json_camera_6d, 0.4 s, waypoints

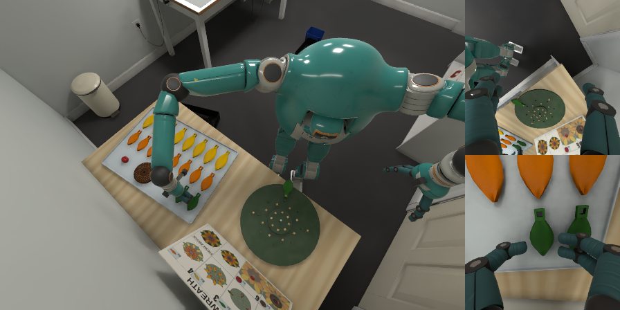R -227 170 930, 5 43 90, 84 48 -27, 43, tips 0 -31 129, 12 29 130, -12 30 131. L 507 112 642, 6 43 90, 13 89 -43, 126, tips 0 75 145, 12 -74 147, -12 -74 147. Base. Camera 1711, -5 -43 -90
{"right": {"position": [-0.227, 0.170, 0.930], "rotation": [0.547, -0.768, 0.333, 0.836, 0.479, -0.268], "gripper": 0.043, "thumb": [0.000, -0.031, 0.129], "index": [0.012, 0.029, 0.130], "middle": [-0.012, 0.030, 0.131]}, "left": {"position": [0.507, 0.112, 0.642], "rotation": [0.990, -0.144, 0.005, 0.132, 0.894, -0.429], "gripper": 0.126, "thumb": [0.000, 0.075, 0.145], "index": [0.012, -0.074, 0.147], "middle": [-0.012, -0.074, 0.147]}, "base": [0.000, 0.000, 0.000]}

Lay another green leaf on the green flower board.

{"right": {"position": [-0.226, 0.180, 0.955], "rotation": [0.532, -0.776, 0.339, 0.846, 0.465, -0.262], "gripper": 0.043, "thumb": [0.000, -0.030, 0.129], "index": [0.012, 0.030, 0.130], "middle": [-0.012, 0.029, 0.131]}, "left": {"position": [0.507, 0.112, 0.642], "rotation": [0.990, -0.144, 0.005, 0.132, 0.894, -0.429], "gripper": 0.126, "thumb": [0.000, 0.075, 0.145], "index": [0.012, -0.074, 0.147], "middle": [-0.012, -0.074, 0.147]}, "base": [0.000, 0.000, 0.000]}
